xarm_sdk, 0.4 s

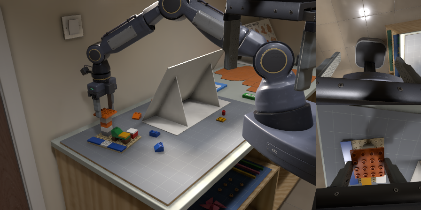R 417 -648 118, 0 0 -100, -90 -44 0, 63. L 468 71 454, 0 0 -100, 0 -100 0, 110. Base. Camera 812 327 577, -50 -77 -39, -83 56 -3
right.set_servo_cartesian([417.1, -647.8, 118.1, -180.0, -0.1, -64.2])
right.set_gripper_position(484)
left.set_servo_cartesian([468.5, 71.5, 453.9, -180.0, 0.0, 0.1])
left.set_gripper_position(850)
base.move(0.0, 0.0, 0.0)

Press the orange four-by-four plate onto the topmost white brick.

right.set_servo_cartesian([416.2, -648.3, 116.5, -180.0, -0.1, -64.2])
right.set_gripper_position(407)
left.set_servo_cartesian([468.6, 71.6, 453.7, -180.0, -0.1, 0.1])
